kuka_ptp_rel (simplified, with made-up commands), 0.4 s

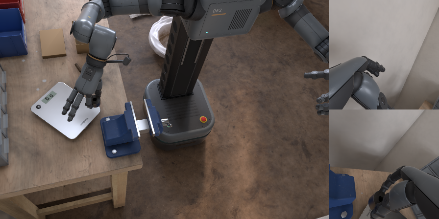R joints -39 55 64 118 -121 83 -155, 341 -570 1043, 5 -4 -100, 74 -67 6, 77, tips 21 15 127, 25 64 123, 6 153 101, -22 144 97. L joints 55 44 -12 88 -77 61 -151, 573 33 1303, -19 -88 -43, -91 33 -26, 96, tips 17 13 122, 29 -106 123, 6 -107 125, -18 -107 121. Torso joints 641. Camera 883 -583 1950, -44 24 -87, 26 96 13

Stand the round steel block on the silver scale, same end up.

R: PTP_REL {A1 -1.92, A2 -4.80, A3 -1.29, A4 -5.09, A5 -9.65, A6 -2.59, A7 6.14}
R: GRIP(62.2)
L: PTP_REL {A1 -0.08, A2 -0.01, A3 0.01, A4 0.01, A5 0.02, A6 -0.01, A7 -0.06}
